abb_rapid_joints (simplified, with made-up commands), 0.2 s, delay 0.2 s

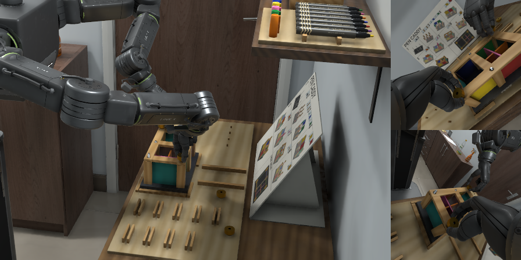R joints 84 29 -98 69 126 -72 -87, 532 -90 120, 0 0 -100, -47 88 0, 18, tips 14 24 104, 20 55 105, 6 55 105, -8 34 52, -17 33 46. L joints 95 38 -117 130 39 -74 103, 444 91 119, 0 0 -100, -100 4 0, 18, tips 12 -23 104, 20 -54 105, 5 -54 105, -8 -34 52, -17 -34 47. Torso joints 785. Base. Camera 726 -1442 868, -11 89 -44, 99 14 4
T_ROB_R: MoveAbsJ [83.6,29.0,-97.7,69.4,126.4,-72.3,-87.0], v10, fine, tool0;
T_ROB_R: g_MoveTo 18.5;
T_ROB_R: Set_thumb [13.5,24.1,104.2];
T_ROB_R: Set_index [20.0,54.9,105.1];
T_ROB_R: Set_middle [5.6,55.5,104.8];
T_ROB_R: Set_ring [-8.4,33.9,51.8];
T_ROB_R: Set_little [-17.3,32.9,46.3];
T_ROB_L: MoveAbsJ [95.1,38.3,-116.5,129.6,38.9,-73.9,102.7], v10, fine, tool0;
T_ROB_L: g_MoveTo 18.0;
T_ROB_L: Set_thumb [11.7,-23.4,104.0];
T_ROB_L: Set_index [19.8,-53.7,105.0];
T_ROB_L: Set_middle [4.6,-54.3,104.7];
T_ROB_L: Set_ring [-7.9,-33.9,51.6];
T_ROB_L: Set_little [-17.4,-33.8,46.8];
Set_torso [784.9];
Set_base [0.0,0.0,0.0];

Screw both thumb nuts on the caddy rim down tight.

T_ROB_R: MoveAbsJ [89.8,39.3,-107.1,90.9,111.6,-41.2,-37.3], v500, fine, tool0;
T_ROB_R: g_MoveTo 3.7;
T_ROB_R: Set_thumb [14.2,40.6,98.6];
T_ROB_R: Set_index [19.0,48.0,103.3];
T_ROB_R: Set_middle [4.5,49.2,102.1];
T_ROB_R: Set_ring [-8.4,33.8,49.2];
T_ROB_R: Set_little [-17.6,33.0,43.7];
T_ROB_L: MoveAbsJ [105.2,45.2,-128.2,124.2,50.7,-33.5,53.6], v300, fine, tool0;
T_ROB_L: g_MoveTo 3.2;
T_ROB_L: Set_thumb [14.3,-39.5,100.1];
T_ROB_L: Set_index [18.1,-44.3,102.1];
T_ROB_L: Set_middle [5.2,-47.7,102.5];
T_ROB_L: Set_ring [-8.0,-33.8,48.3];
T_ROB_L: Set_little [-17.7,-33.6,43.7];
